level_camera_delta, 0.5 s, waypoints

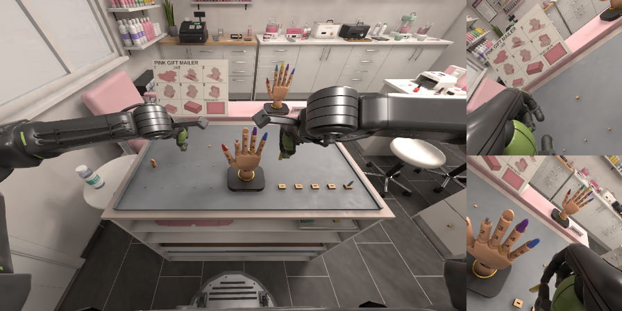R 145 318 322, 1 100 3, 9 -3 100, 0, tips 18 38 106, 19 52 108, 6 45 63, -10 43 56, -22 42 51. L -170 368 421, -1 99 16, 9 16 -98, 12, tips 18 -28 107, 18 -66 108, 6 -43 74, -10 -40 66, -21 -39 60. Base. Head -1 46. Camera 542, 0 72 70, 100 0 0

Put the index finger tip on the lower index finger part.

R417441531507499498500t503517490i504482485m500500500r500500500l501499500 L389561519504503501501t500501500i499500499m500500499r500500500l500500500 B500500500 E499500
